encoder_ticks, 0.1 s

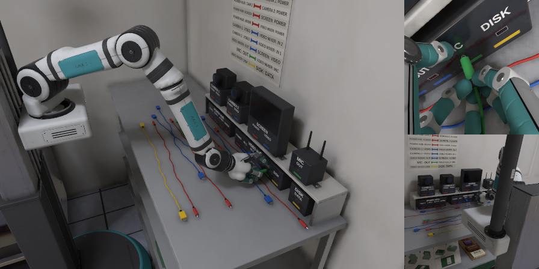R joints 34 64 92 -50 -40 -158, 713 -297 40, 84 2 -54, -54 0 -84, 33, tips 0 -44 147, 9 2 145, 6 13 150, -7 13 149, -9 2 146. Torso joints 790. Base. Camera 175 -1009 755, 33 78 -53, 92 -40 0
2437,2773,3098,1480,1598,254,33,0,-44,147,9,2,145,6,13,150,-7,13,149,-9,2,146,790,0,0,2048

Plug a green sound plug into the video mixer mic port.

2429,2781,3073,1476,1608,268,18,0,-44,147,1,-3,142,4,6,147,-4,6,147,-1,-3,142,790,0,0,2048
